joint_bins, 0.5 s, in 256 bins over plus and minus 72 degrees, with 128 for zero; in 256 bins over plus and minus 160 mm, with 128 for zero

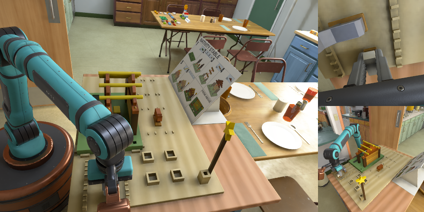R joints 39 16 80 0 84 36, 659 -477 957, 0 0 -100, 96 27 0, 17. Base. Camera 735 -804 1530, 5 80 -60, 99 4 14

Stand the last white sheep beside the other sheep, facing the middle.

126 119 125 128 139 130 0 128 128 128
